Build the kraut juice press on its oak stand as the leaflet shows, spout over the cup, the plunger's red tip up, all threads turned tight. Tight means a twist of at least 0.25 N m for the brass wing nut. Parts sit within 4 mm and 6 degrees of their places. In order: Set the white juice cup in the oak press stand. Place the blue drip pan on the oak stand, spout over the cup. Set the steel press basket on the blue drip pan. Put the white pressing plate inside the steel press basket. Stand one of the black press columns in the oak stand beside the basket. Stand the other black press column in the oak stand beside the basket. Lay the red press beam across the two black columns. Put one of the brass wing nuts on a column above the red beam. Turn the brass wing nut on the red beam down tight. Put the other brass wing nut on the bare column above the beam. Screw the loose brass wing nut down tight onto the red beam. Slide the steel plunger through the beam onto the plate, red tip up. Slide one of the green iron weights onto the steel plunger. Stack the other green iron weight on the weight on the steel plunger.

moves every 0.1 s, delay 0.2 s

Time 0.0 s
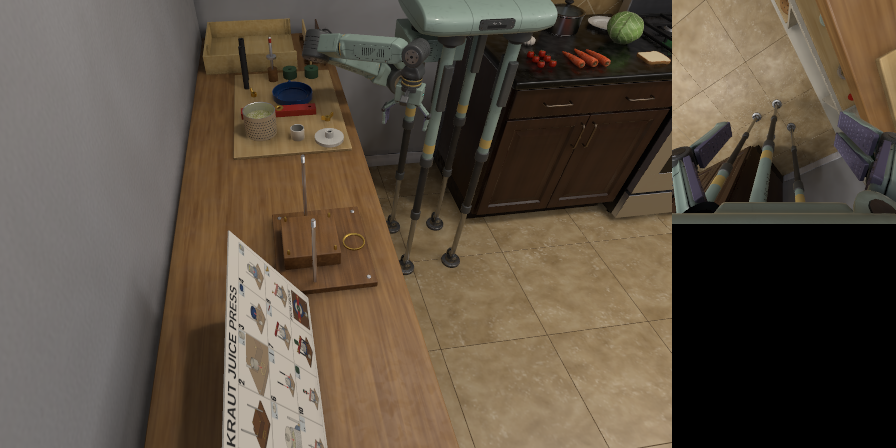C545 R565700566498600498407499537120e492656616

hold
R500497500
R500491500e500491500
R500485500e500484500
R500484500e500482500
R500489500e500488500
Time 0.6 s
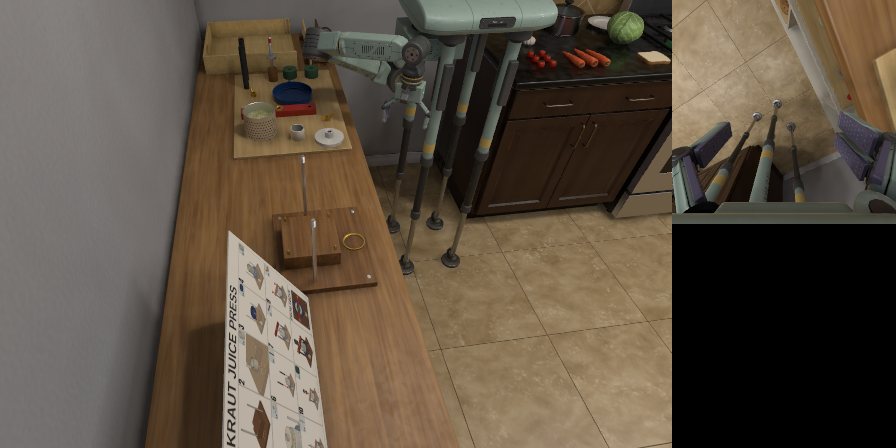C545 R565696566498600498407499537120e492653616

hold
hold
hold
hold
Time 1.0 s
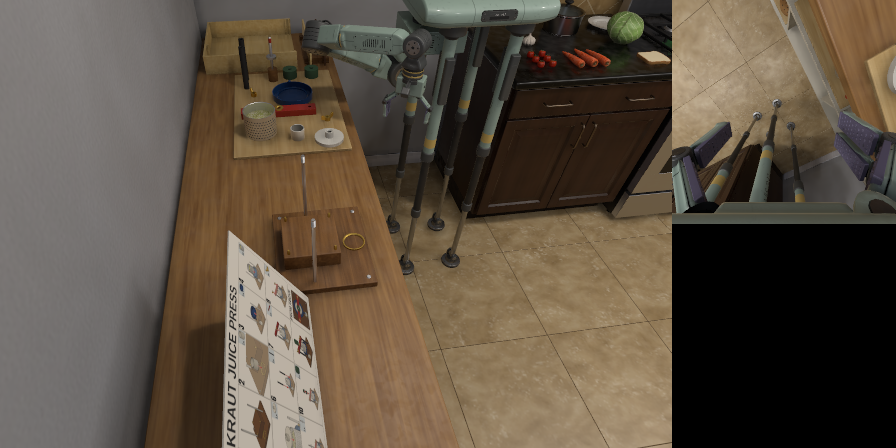C545 R565694566498600498407499537120e492650616

hold
B500502500
B499506500
B499510500
B498515500
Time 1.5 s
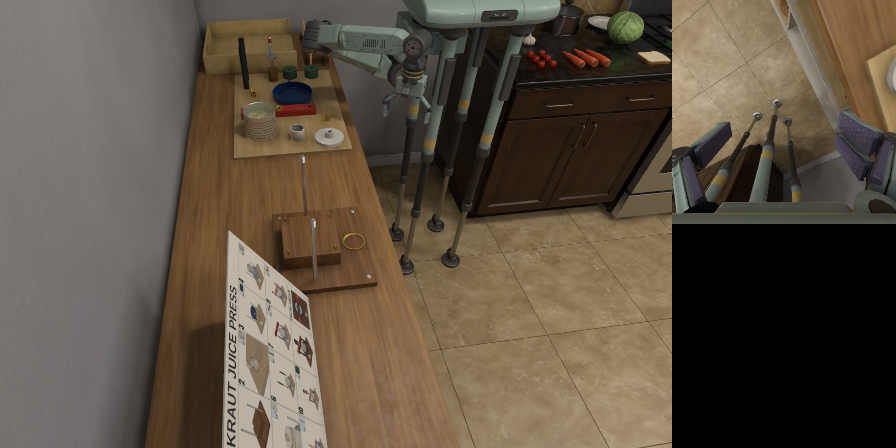C545 R565693565498600498407499537120e492650616

B497520500
B497525500
B497528500
B496532499
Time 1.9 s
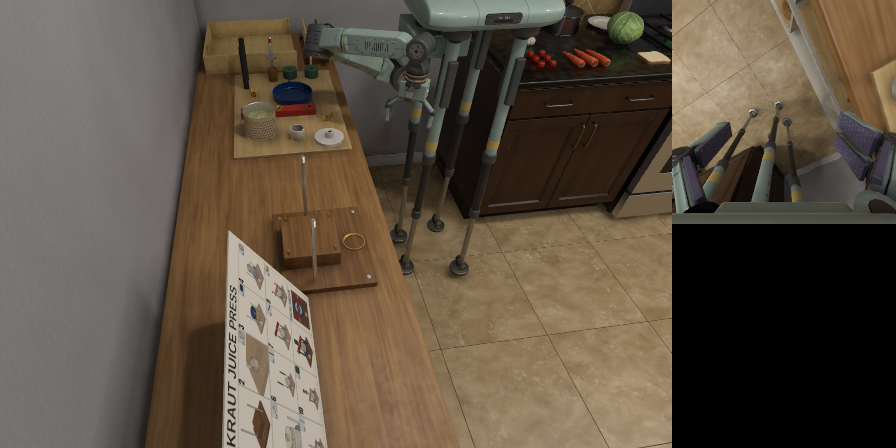C545 R567693557498600498407499537120e494650607

B495534499
B495537500
B495540500
B495541500
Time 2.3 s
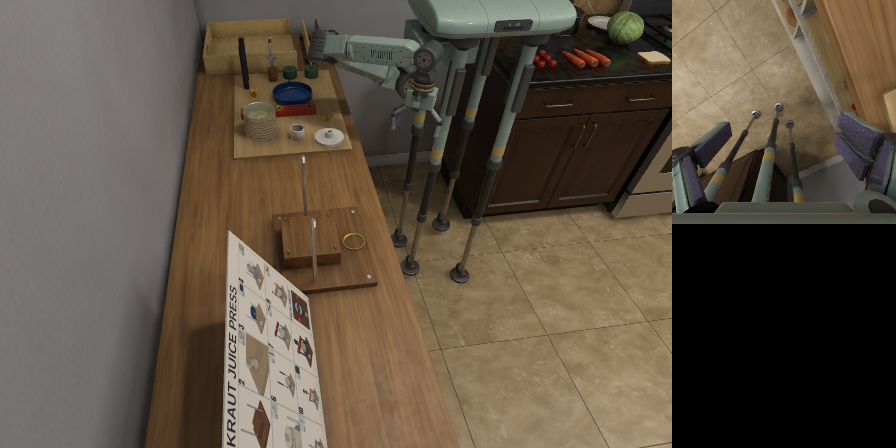C545 R571693545498600498407499537120e497650597

B495542499
B495543499
B495542500
B494542500
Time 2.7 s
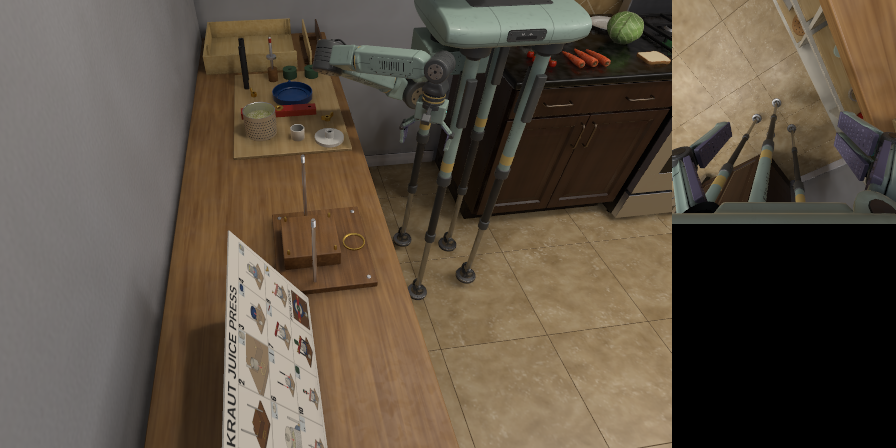C545 R576693525498600498407499537120e503650575

B494541500
B495539500
B496537500
B496535499
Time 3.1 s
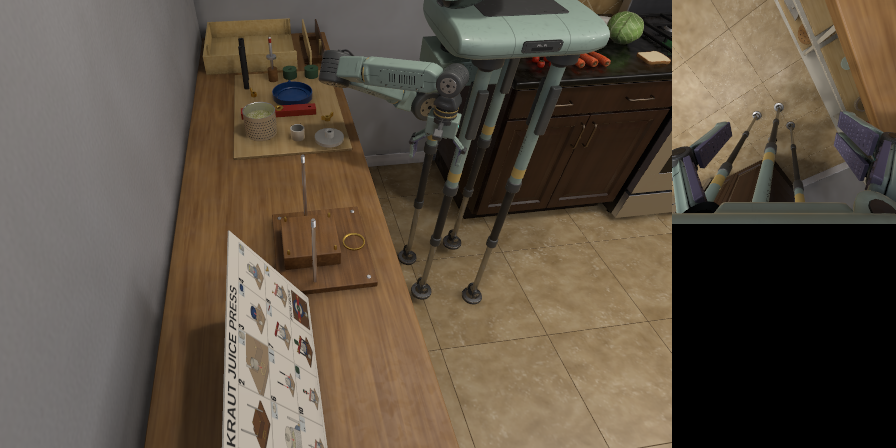C545 R581693509498600498407499537120e507650561

B496532499
B496529500
B497525500
B497520500
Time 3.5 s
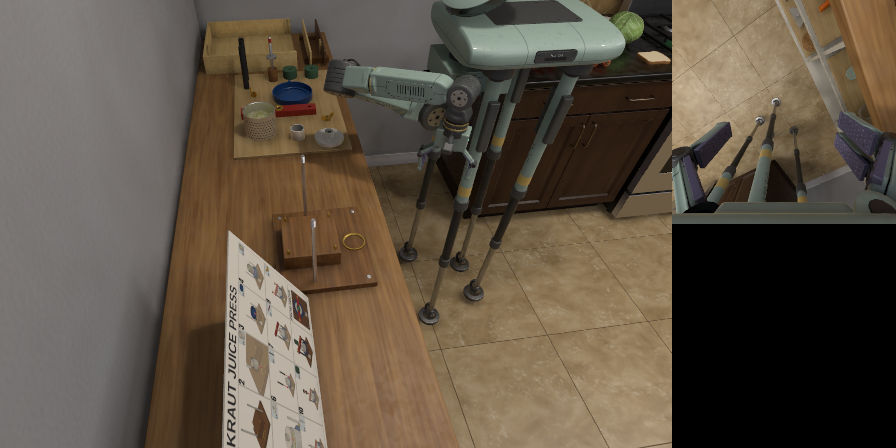C545 R585693493498600498407499537120e512650543

B498516500
B498512500
B499507500
hold
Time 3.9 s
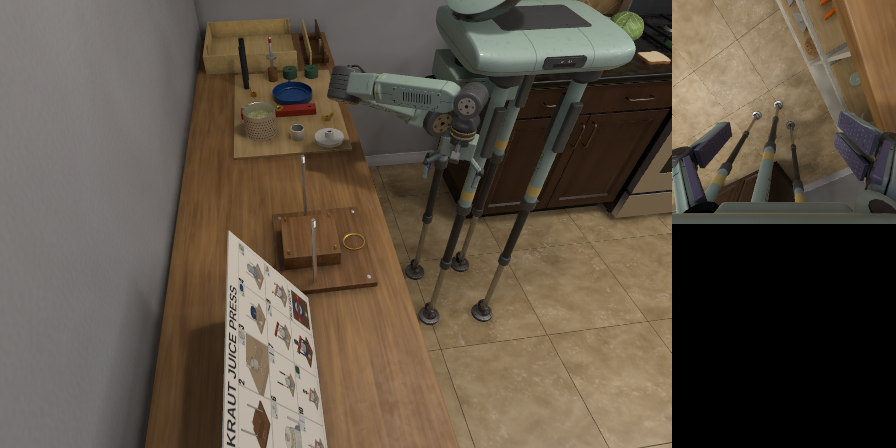C545 R587693486498600498407499537120e514650537

hold
hold
hold
R499500500
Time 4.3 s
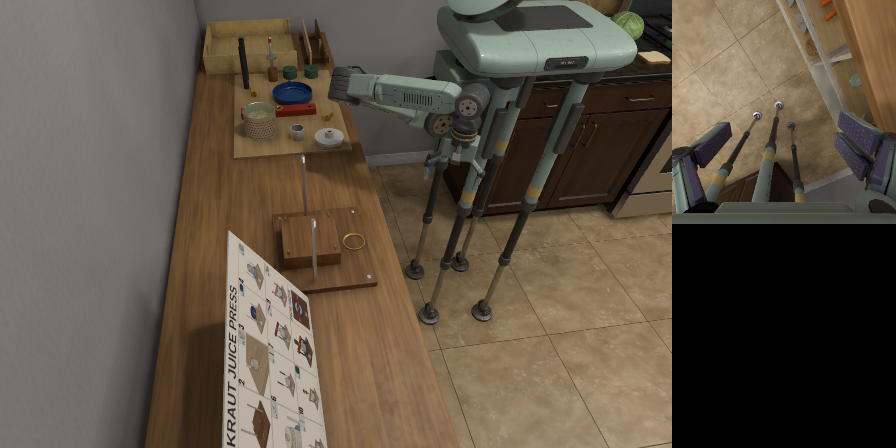C545 R587693485498600498407499537120e514650536

R495497504499502500500
R489494510498504501500
R478493520496508502500
R467494529495512503500
R460495534494514503500e483512556
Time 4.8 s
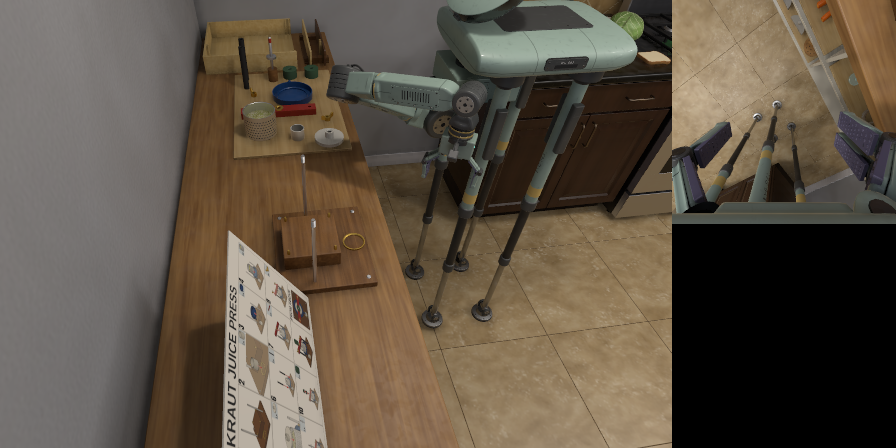C545 R584692488497600496409499542120e512650544

R458495536494515504460e485516560
R458495536494515505460e491516560
R458494536495515505460e500510569
R458494536495516505460e514499582
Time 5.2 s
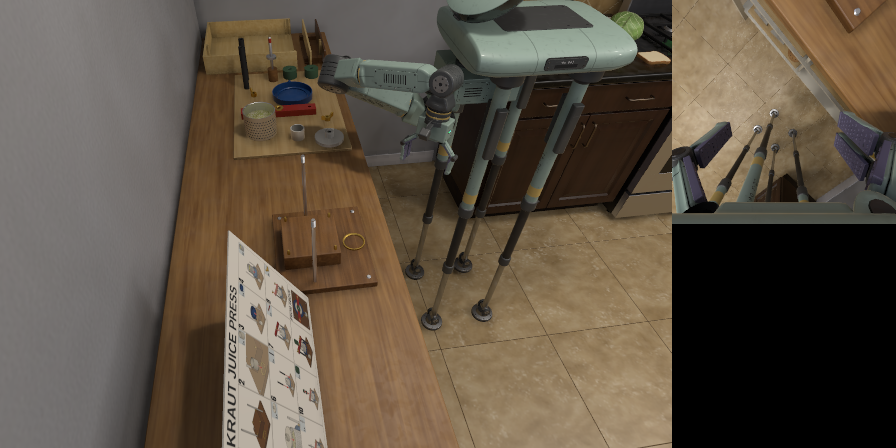C545 R569690501492599488418500558119e506654563

R458495537495516506462e524498584
R458495538495516507500e533500581
R458496536496516507500e540501575
R457497537496516507500e547502568
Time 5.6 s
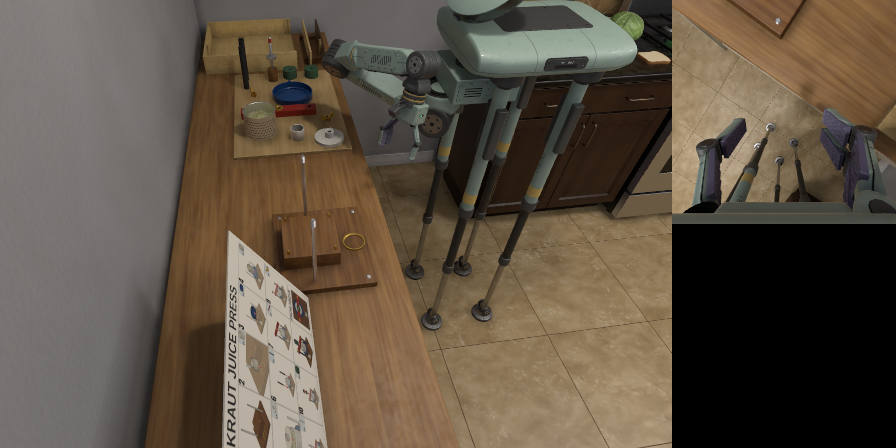C545 R548687520479596482436500577084e515657605

R457497538497516507500e547506560
R457499537497516507500e549506551
R457501537497516507500e545509541
R457502537497517508500e546506534
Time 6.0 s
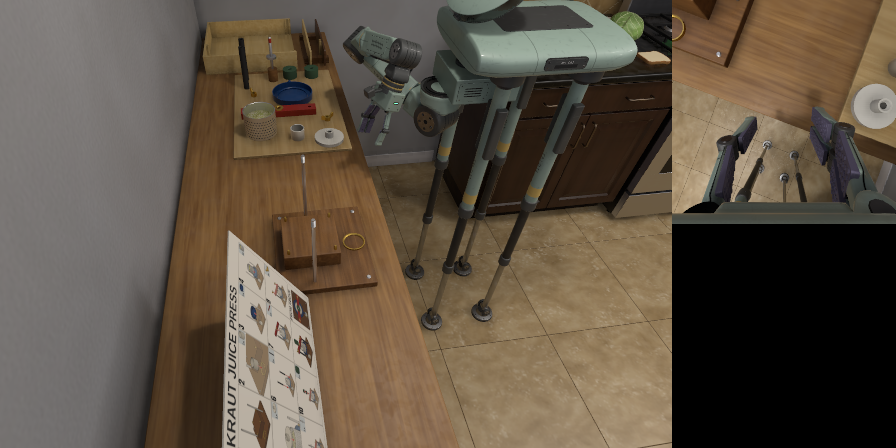C545 R530686536466592483456500590068e536660632

R457504537498517508500e540507527
R457507536499516508500
R456510536499515509500
R457512534499515508500
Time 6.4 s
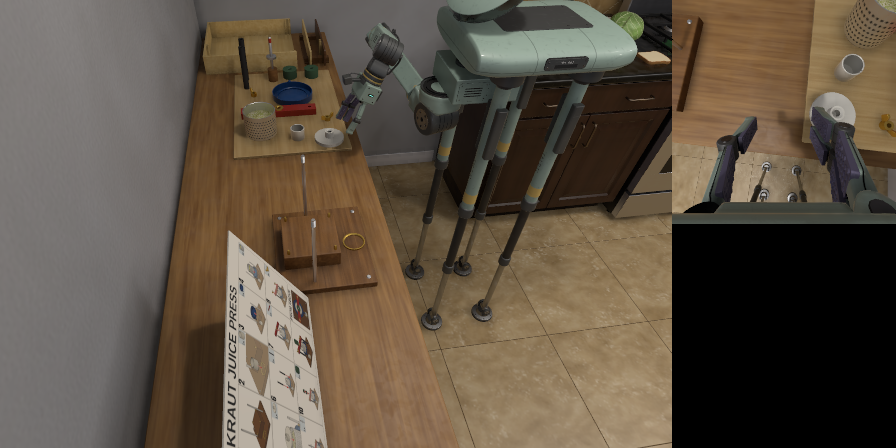C545 R511687553453588490480500598068e552664644

R458515533499515508500
R463517527500513507500
R468518522500510506500
R477514514501507504500
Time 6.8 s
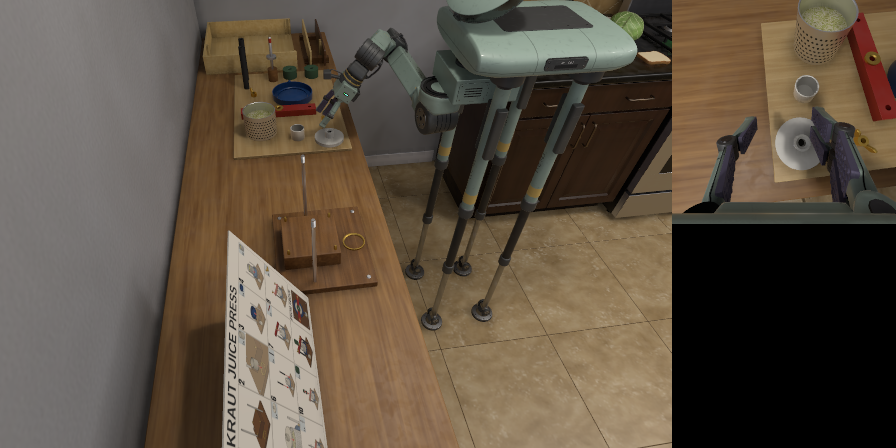C545 R495692566443582499499500600068e558670648

R486511507
R492508502500501501500
R495505500
hold
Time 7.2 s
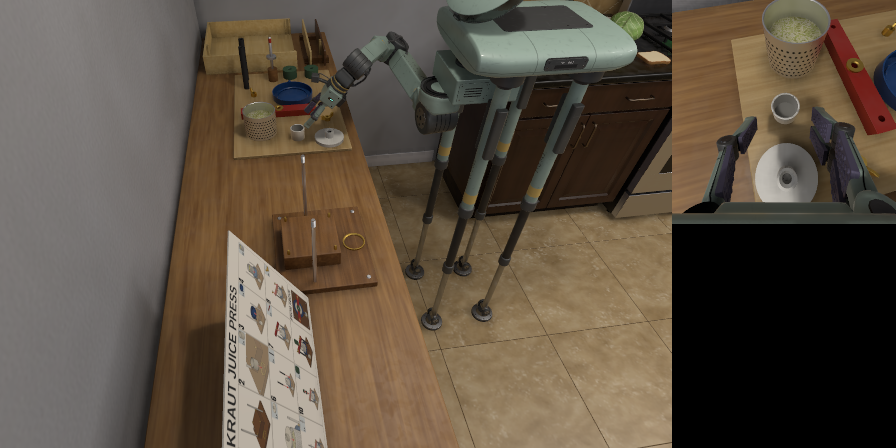C545 R485699573439579506510500600068e559674649

hold
hold
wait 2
R494508501
R488516502500501500500
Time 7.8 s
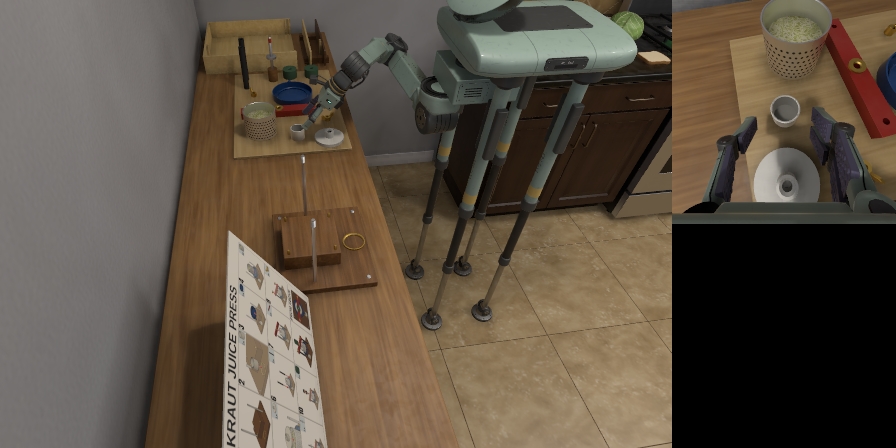C545 R484700573439579506510500599068e558674649

R484521502
R485521502
R488517502
R491511501
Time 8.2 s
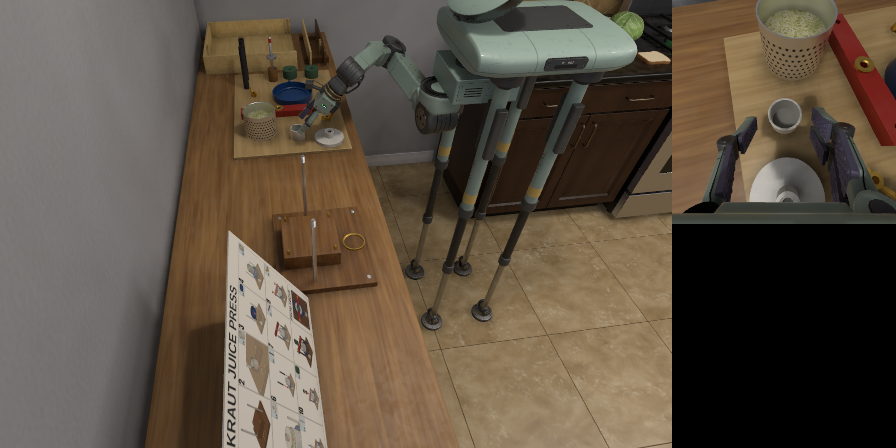C545 R480705574439579507511500599068e556676649

R496506500
hold
R500500500
R500500500500500500475
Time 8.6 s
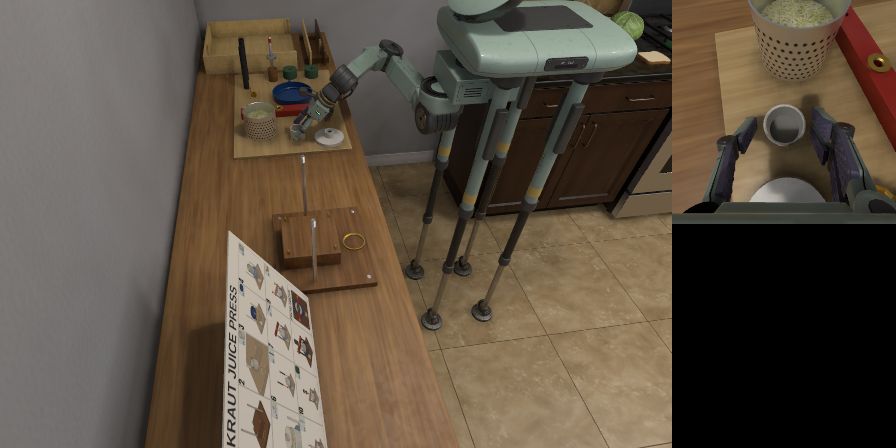C545 R476711575439579507511500599068e555679649

R500500500
hold
hold
hold
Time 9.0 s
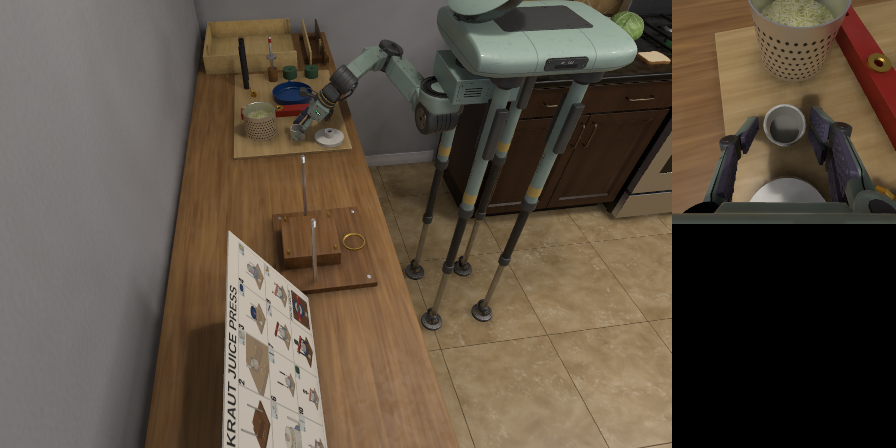C545 R476711575439579507511500599057e555679649

hold
R500500500500500500494
hold
hold
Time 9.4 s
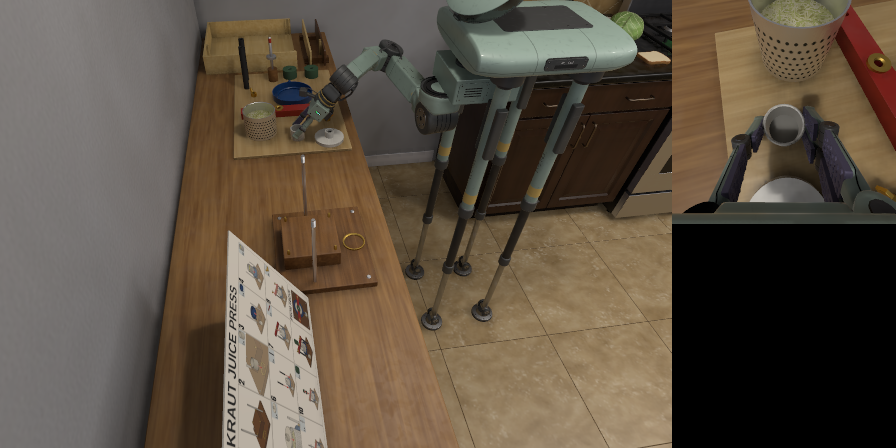C545 R476711575439579507511500599046e555679649

hold
hold
R500491499
R501482496500499500500
R504481485500498500500
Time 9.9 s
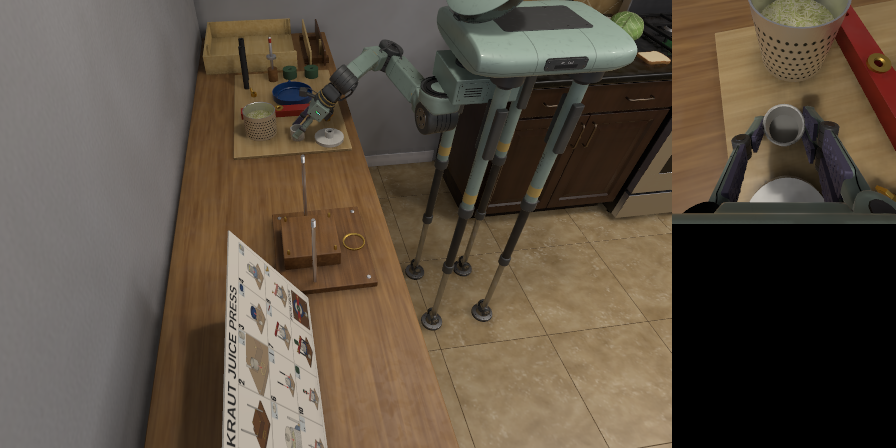C545 R476711575439579507511500599046e555679649

R507485473500497500500
R511490462500495500500
R516493454500493500500
R519496452500493500500
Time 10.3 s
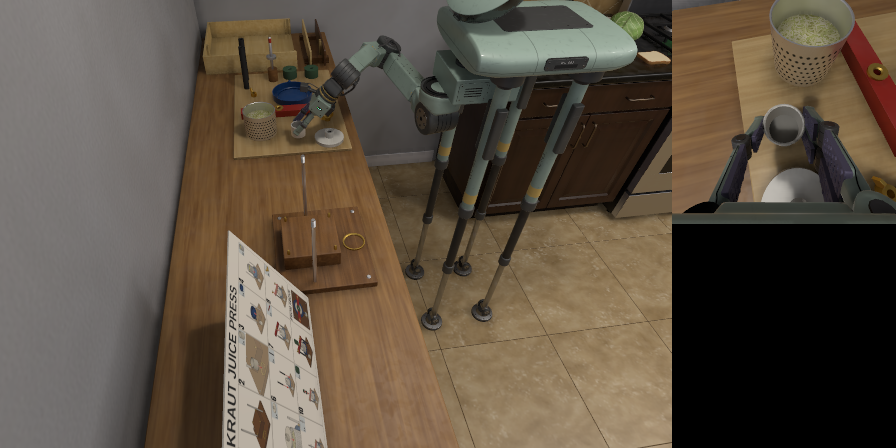C545 R477704568439579505508500600046e551674646

R521497452500493500500
R523498451500493500500
R524499452500493500500
R524499454499493500500
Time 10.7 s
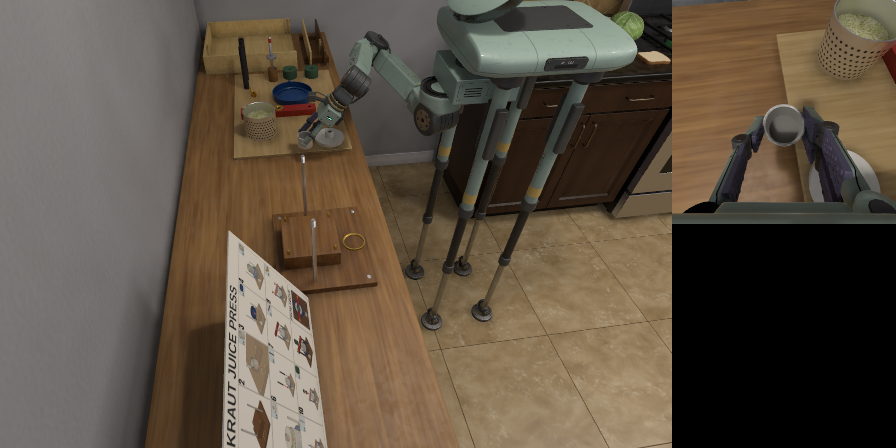C545 R485701548438579499498500600046e538667636

R525499453499493500500
R525499454500493500500
R525500454500493500500e476485456
R525499453499493500500e476489452
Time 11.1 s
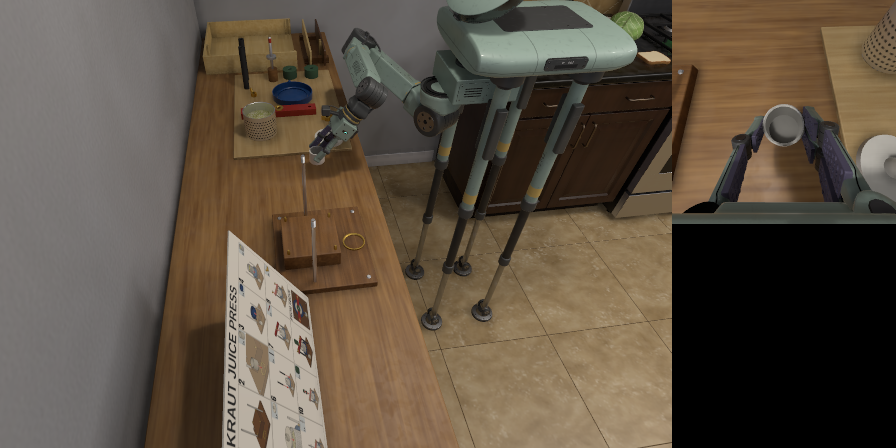C545 R497701524438578492487500599046e523656616

R525499454499494500500e472501448
R524500454500494499500e476502445
R522501453500494499500e485495446
R521500453500494500500e492490448
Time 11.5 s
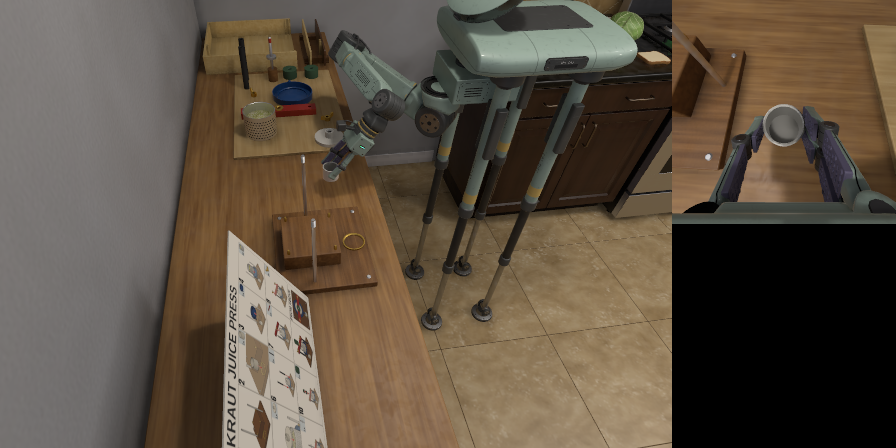C545 R506700506439578487479500598046e514654599

R520500451499494500500e494494447
R517501450499494500500e490510445
R515502449500494500500e493512445
R512504449500495500500e500505450
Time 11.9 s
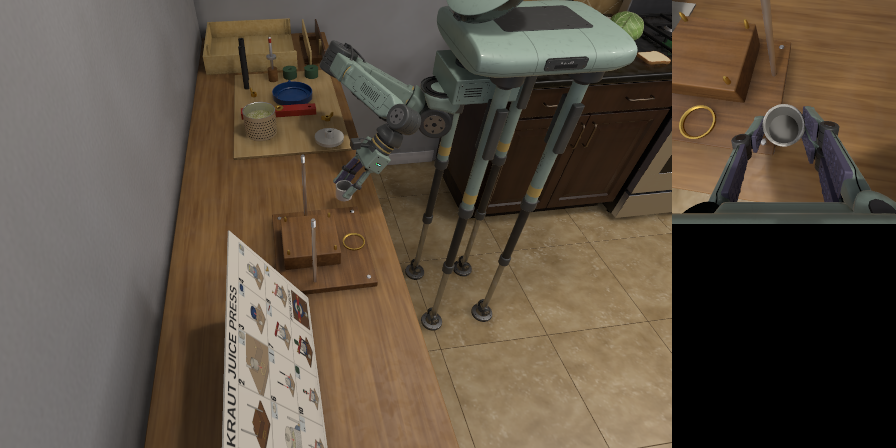C545 R515701485441579482471500596046e508651575

R510504451499495501500e504502456
R506504456499495501500
R503505464499496500500
R501504474
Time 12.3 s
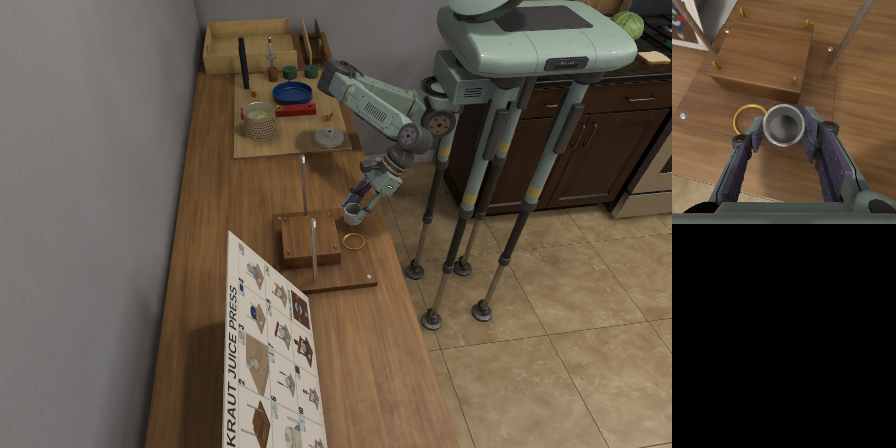C545 R521702460442579478463499593046e508654548

R499504485
R498503493499499500500
R499503497
hold
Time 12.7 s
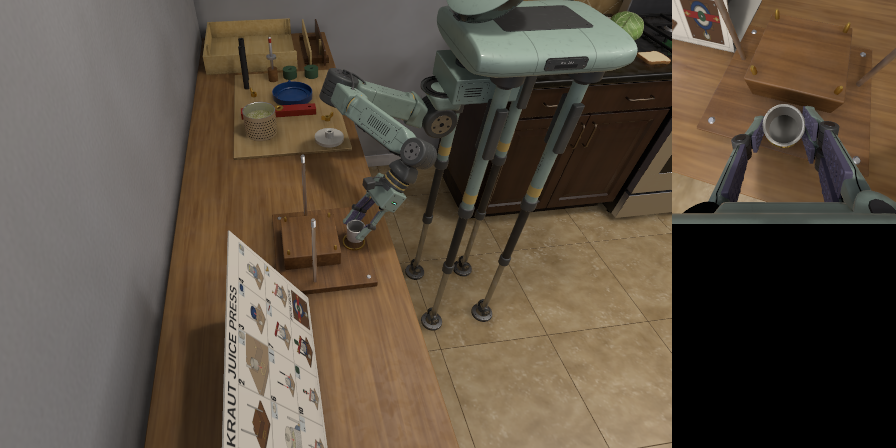C545 R522704451443579476460499592046e509655543

hold
hold
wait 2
R499502502
R499503503
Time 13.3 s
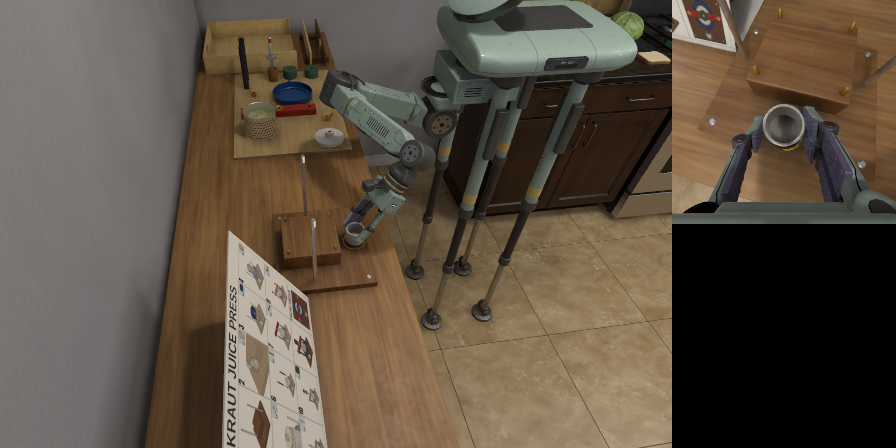C545 R521705450443578475459500591046e509656543

R499505502
R499506501
R499508500
R499508500
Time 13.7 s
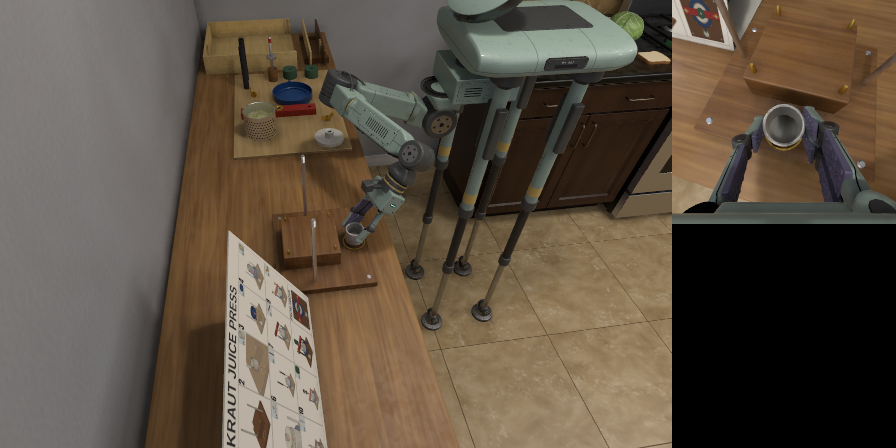C545 R521706451443578475459500591046e508656543

R500505500
hold
R501501500501500500500
hold
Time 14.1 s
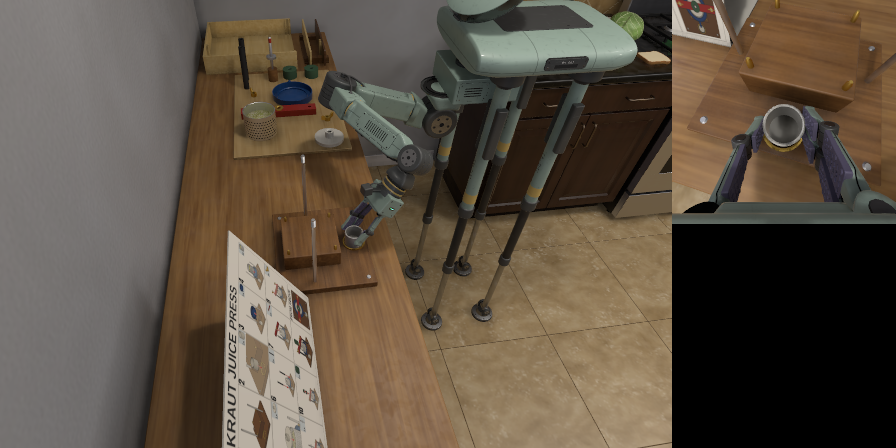C545 R521709451443578475460500591046e508658543

R500501500500500500522
hold
hold
hold
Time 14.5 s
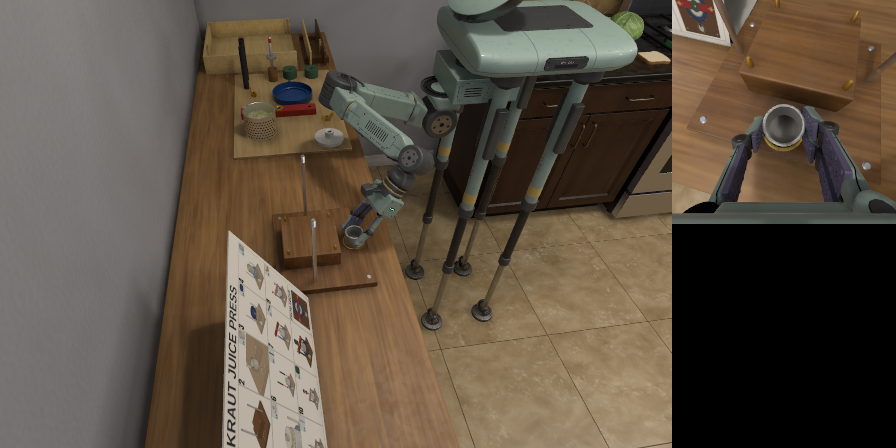C545 R521709451443578475460500592046e508657543

hold
hold
hold
hold
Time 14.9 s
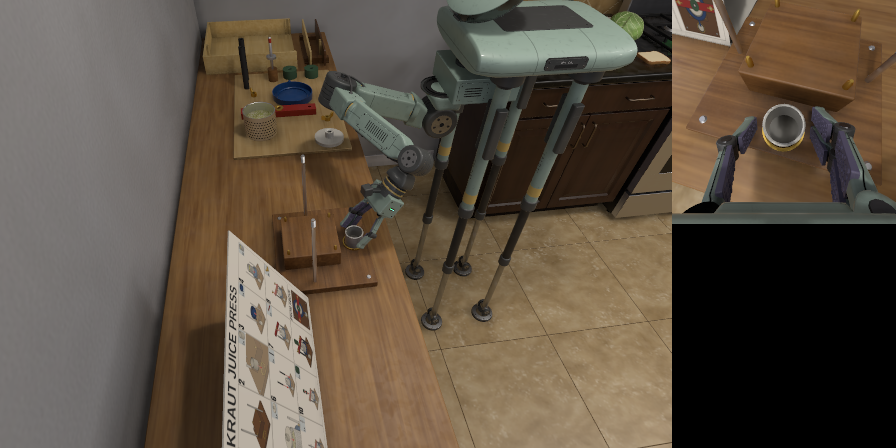C545 R521709451443578475460500591068e508658543

R507490504
R514480507
R518476508
R517477508
R510483512501500499500
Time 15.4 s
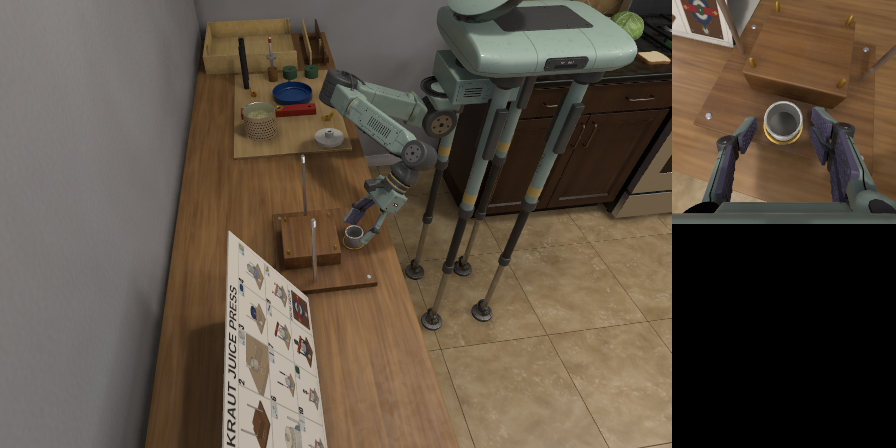C545 R524705452443578475460500591068e509655543

R503488518
R495493531501500498500
R490495544502499496500
R486497550502499495500e488512553
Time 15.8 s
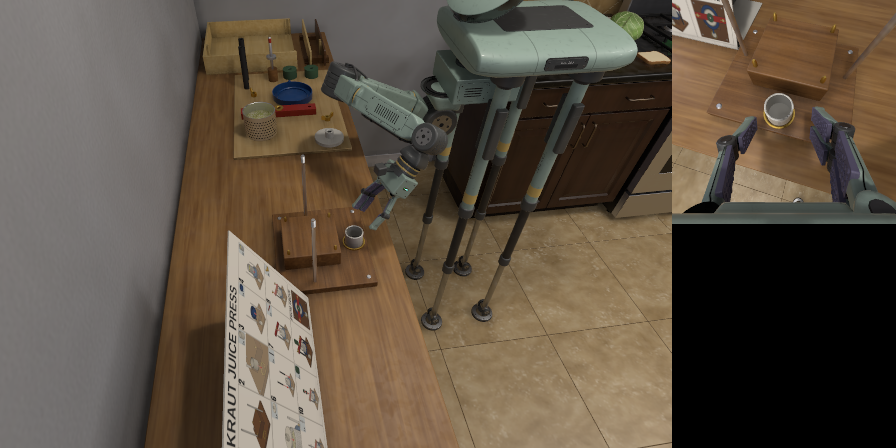C545 R528697459444579475459500591068e509651550

R483499552502499495460e490518556
R481501553503499495460
R481501554503500495460
R481501553503500496460e508512562
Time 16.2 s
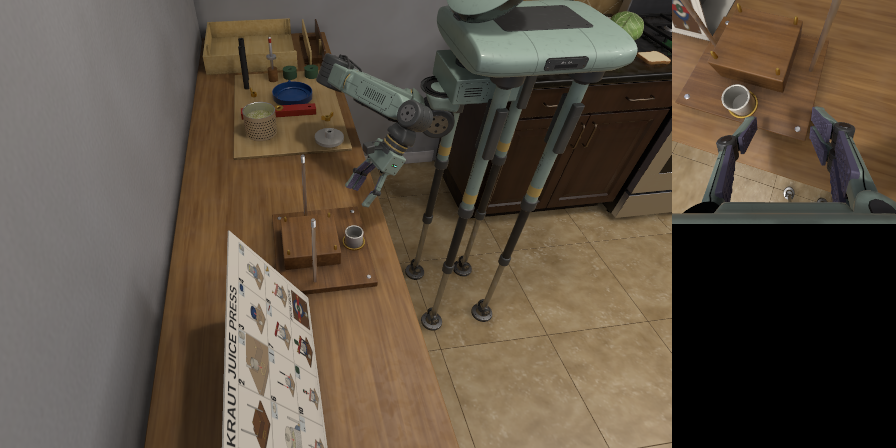C545 R522695481450583476457500591066e505658575

R481502551503500496465e515508564
R481502553503500495500e519513564
R481501553503499495500e527510563
R480501551503499496500e529513557
